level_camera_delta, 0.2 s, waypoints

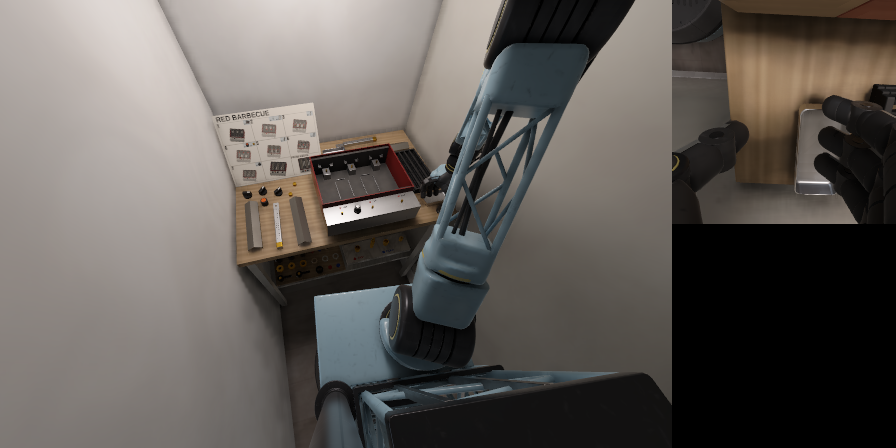R 416 740 588, 0 100 -1, -24 1 97, 63, tips 0 -44 176, 30 42 178, 0 42 178, -30 42 178. Base. Camera 795, 0 84 54, 100 0 0

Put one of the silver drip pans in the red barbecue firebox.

R500492501500500500493t500505500i500495500m500495500r500495500 B500500500
